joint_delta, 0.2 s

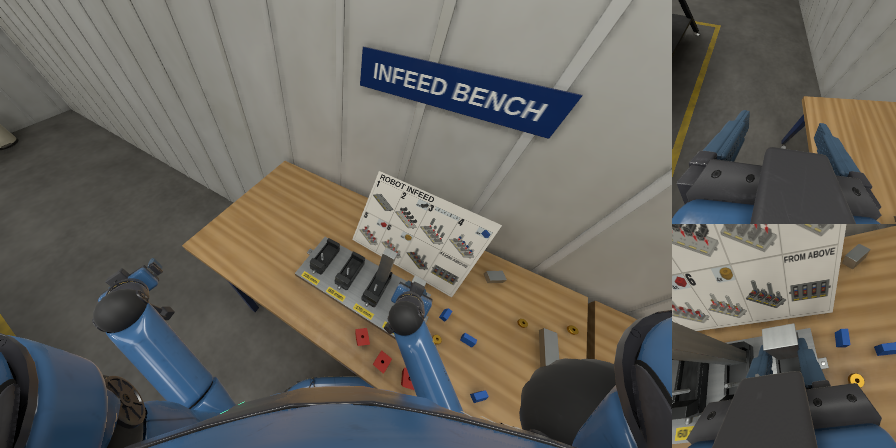R joints -16 -26 128 -35 -73 52, 396 -252 128, 58 -40 -71, -57 -82 1, 38. L joints 43 -10 138 0 -75 4, 393 507 265, 58 55 -60, 71 -70 5, 94. Torso joints 783. Base. Camera 105 -2 851, 61 -2 -80, -3 -100 0

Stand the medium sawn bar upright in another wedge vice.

R499500499499500503462 B500500500
